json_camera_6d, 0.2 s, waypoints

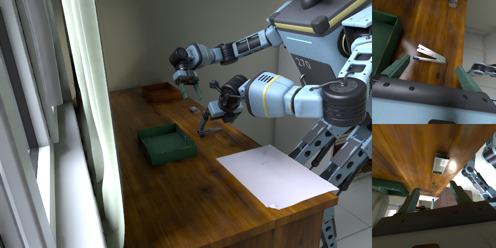R 30 -121 1385, 31 91 -29, 76 -5 65, 73. L 112 -4 1130, -20 49 85, 93 -19 32, 110. Base. Camera 492, -6 -92 -38
{"right": {"position": [0.030, -0.121, 1.385], "rotation": [-0.578, 0.419, 0.700, 0.756, -0.047, 0.653], "gripper": 0.073}, "left": {"position": [0.112, -0.004, 1.130], "rotation": [-0.323, -0.850, 0.417, 0.926, -0.192, 0.325], "gripper": 0.110}, "base": [0.000, 0.000, 0.000]}

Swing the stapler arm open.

{"right": {"position": [0.035, -0.099, 1.344], "rotation": [-0.767, 0.295, 0.570, 0.586, -0.041, 0.809], "gripper": 0.084}, "left": {"position": [0.112, -0.004, 1.130], "rotation": [-0.323, -0.849, 0.418, 0.926, -0.192, 0.325], "gripper": 0.110}, "base": [0.000, 0.000, 0.000]}
